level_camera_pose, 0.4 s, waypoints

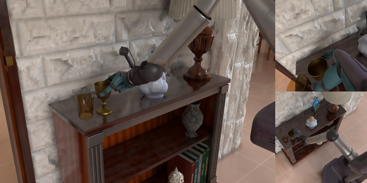R -127 383 989, -80 60 0, 0 0 100, 77, tips 15 1 125, 24 93 125, 6 93 126, -10 41 58, -22 40 53. Camera 800, 0 37 93, 100 0 0
R468596497420560500500500600077t500500500i500500500m500500500r500500500l500500500

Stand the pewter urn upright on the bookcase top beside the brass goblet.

R472595497420560500500500600079t500499500i501501500r500499506l501499505
